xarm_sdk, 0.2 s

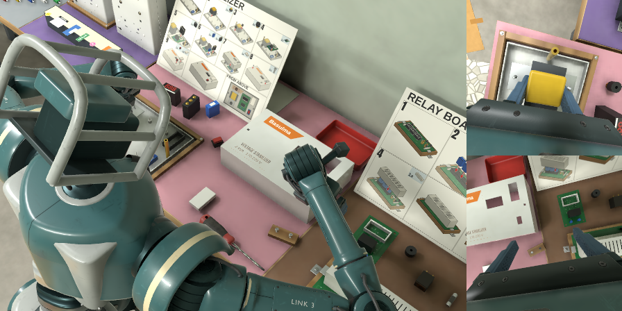R 447 -218 173, 42 0 -91, 1 -100 1, 110. L 388 432 42, -1 34 -94, 100 1 0, 56. Base. Camera -254 -601 1214, 48 44 -76, 67 -74 0
right.set_servo_cartesian([447.1, -218.5, 172.7, 179.7, -24.8, 0.9])
right.set_gripper_position(850)
left.set_servo_cartesian([387.7, 432.5, 41.6, -179.8, -20.1, 90.4])
left.set_gripper_position(433)
base.move(0.0, 0.0, 0.0)

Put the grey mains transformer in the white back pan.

right.set_servo_cartesian([446.3, -219.4, 173.0, 179.8, -24.9, 0.9])
left.set_servo_cartesian([386.7, 430.9, 45.3, -179.9, -20.4, 90.4])
left.set_gripper_position(355)
